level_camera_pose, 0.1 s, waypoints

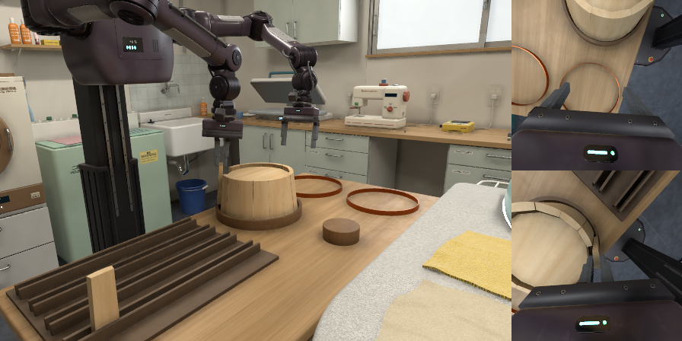R -106 239 997, -10 99 -1, -99 -10 -6, 11. L 137 229 1195, -12 98 -18, -84 0 54, 100. Base. Camera 401, -1 26 97, 100 3 0
R473560499490599499401490494011 L534557549488598482416500554100 B500500500

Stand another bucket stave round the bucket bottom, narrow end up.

R475560500490599499401490494000 L534557549489598482416501554100 B500501500
